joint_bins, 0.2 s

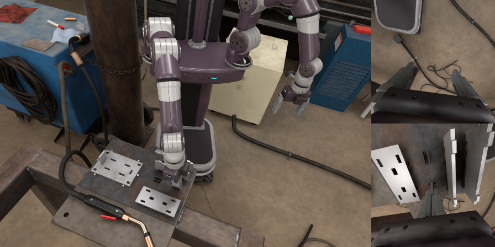R joints -9 60 13 62 9 41 -65, 581 -82 723, 5 11 -99, -93 37 -1, 5. L joints 42 -3 50 104 0 30 -42, 281 386 823, 0 0 -100, 0 100 0, 94. Torso joints 599. Base. Camera 1018 -122 1528, -67 7 -74, 2 100 8

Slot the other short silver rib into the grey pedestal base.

128 128 128 128 128 128 128 1 128 128 128 128 128 128 128 255 128 128 128 128
